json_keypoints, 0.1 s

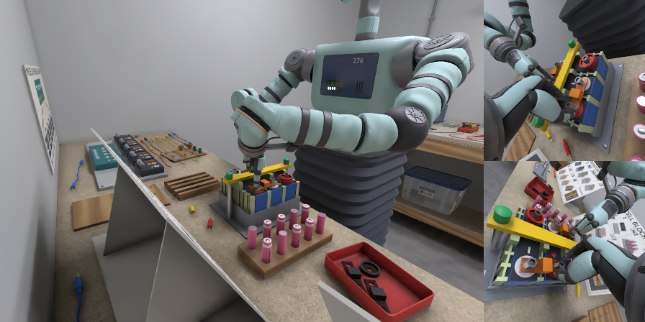R 423 -56 119, -1 -1 -100, 58 82 -1, 5, tips 13 28 104, 13 53 105, 6 38 53. L 477 48 121, 0 1 -100, 58 81 1, 6, tips 13 -26 104, 14 -51 105, 6 -38 53. Base. Camera 832 476 378, -55 -76 -34, -81 58 2
{"right": {"points": [423.6, -54.7, 239.1, 415.4, -66.4, 119.3, 429.9, -45.9, 118.9], "thumb": [13.0, 27.7, 104.1], "index": [13.1, 53.3, 105.0], "middle": [5.8, 37.5, 52.8]}, "left": {"points": [477.1, 46.1, 240.7, 484.4, 58.1, 120.9, 469.4, 37.1, 120.6], "thumb": [12.7, -26.3, 104.4], "index": [13.5, -51.4, 104.9], "middle": [5.6, -37.9, 53.1]}, "base": [0.0, 0.0, 0.000]}

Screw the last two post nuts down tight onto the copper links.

{"right": {"points": [423.5, -54.5, 240.3, 421.5, -68.4, 120.4, 424.8, -41.2, 120.3], "thumb": [13.3, 26.9, 104.1], "index": [13.1, 54.7, 105.0], "middle": [5.8, 37.6, 52.8]}, "left": {"points": [476.4, 47.3, 240.6, 478.2, 62.6, 120.7, 474.5, 33.1, 120.6], "thumb": [13.0, -24.2, 104.4], "index": [13.5, -53.3, 104.9], "middle": [5.6, -37.5, 53.3]}}
